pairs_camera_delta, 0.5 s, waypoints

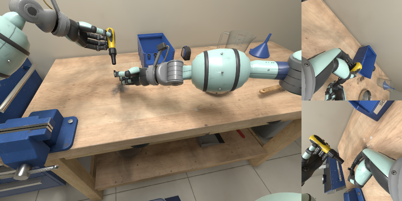R -135 -90 503, -98 8 -17, -18 -7 98, 0, tips 18 38 106, 19 53 109, 7 45 64, -10 43 56. L -153 -229 505, 94 -1 35, 35 -5 -93, 19, tips 16 -36 125, 23 -72 126, 4 -69 128, -12 -65 122. Camera 1297, 0 -71 -70

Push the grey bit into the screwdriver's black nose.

R: position x=-2 y=-13 z=+2 rotation rx=-0.1 ry=-0.2 rz=+0.1 grip=+1 thumb thumb_x=+3 thumb_y=+18 thumb_z=-11 index index_x=+4 index_y=-18 index_z=-15 middle middle_x=+0 middle_y=+0 middle_z=+1 ring ring_x=+0 ring_y=+0 ring_z=+1 | L: position x=+1 y=+0 z=-1 rotation rx=-0.1 ry=+0.6 rz=+0.0 grip=-16 thumb thumb_x=+1 thumb_y=-28 thumb_z=-11 index index_x=-1 index_y=+15 index_z=-4 middle middle_x=+0 middle_y=+11 middle_z=-4 ring ring_x=-1 ring_y=+6 ring_z=-1
